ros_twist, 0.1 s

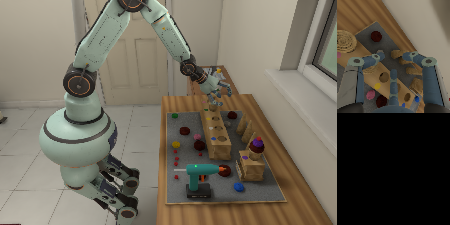R 580 85 936, 69 7 -72, 28 -94 17, 47, tips 0 -32 146, 27 15 146, -27 15 146. Base. Camera 305 -843 1487, 1 83 -56, 100 -3 -3

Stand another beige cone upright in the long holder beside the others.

twist: {linear: {x: 0.097, y: -0.032, z: -0.012}, angular: {x: 0.28, y: 0.87, z: -0.08}}
gripper: {position: 0.047}
thumb: {thumb_x: 0.000, thumb_y: -0.045, thumb_z: 0.020}
index: {index_x: 0.060, index_y: 0.030, index_z: 0.017}
middle: {middle_x: -0.062, middle_y: 0.031, middle_z: 0.018}
cmd_vel: {linear: {x: 0.000, y: 0.000}, angular: {z: 0.00}}
